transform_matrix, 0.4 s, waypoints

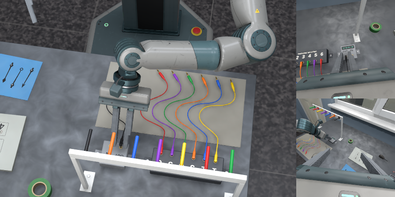R 516 -297 295, 68 34 -65, 43 -90 -2, 128. L 702 0 58, 58 -7 -81, -8 -100 3, 20. Camera 1219 150 1298, -47 -6 -88, -10 99 -2
right matrix: 0.591 0.428 0.683 0.516 0.261 -0.903 0.340 -0.297 0.763 -0.023 -0.646 0.295; gripper: 0.128
left matrix: 0.814 -0.077 0.576 0.702 -0.046 -0.997 -0.068 0.000 0.579 0.029 -0.815 0.058; gripper: 0.020

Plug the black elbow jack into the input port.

right matrix: 0.591 0.428 0.684 0.516 0.262 -0.903 0.340 -0.297 0.763 -0.022 -0.646 0.295
left matrix: 0.814 -0.076 0.576 0.703 -0.046 -0.997 -0.068 0.000 0.579 0.029 -0.815 0.054
